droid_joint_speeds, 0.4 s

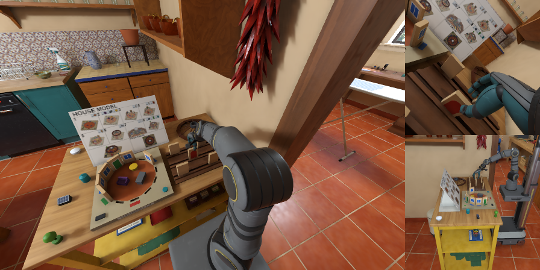R joints -27 -1 -38 120 20 25 -30, 483 -47 109, 3 0 -100, 100 4 3, 28, tips 13 19 104, 18 60 105, 4 59 105. Torso joints 472. Base. Camera 15 122 613, 68 -33 -65, -43 -90 0

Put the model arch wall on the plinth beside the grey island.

[0.06, 0.14, 0.03, 0.09, 0.47, -0.15, -0.44, 0.65, 0.000, 0.000, 0.000, 0.000, 0.000, 0.000, 0.000, 0.000, 0.000, 0.000, 0.000, 0.000, 0.000]
